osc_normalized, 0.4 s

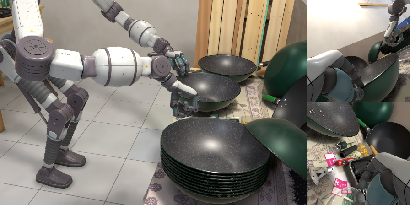R 792 -295 667, 17 -26 -95, 83 56 -1, 0, tips 24 42 133, 27 70 135, 9 55 83. L 699 195 656, 49 -46 -74, -54 51 -67, 0, tips 22 -54 151, 30 -71 153, 6 -72 154. Base. Camera 923 -1478 1347, -20 87 -46, 97 23 2

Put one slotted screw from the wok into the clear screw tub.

[0.004, -0.292, -0.343, -0.034, -0.046, -0.137, 1.00, 0.000, 0.000, 0.000, 0.000, 0.000, 0.000, 0.000, 0.000, 0.000, 0.000, 0.000, 0.000, 0.000, 0.000, 0.000, 1.00, 0.000, 0.000, 0.000, 0.000, 0.000, 0.000, 0.000, 0.000, 0.000, 0.000, 0.000, 0.000]
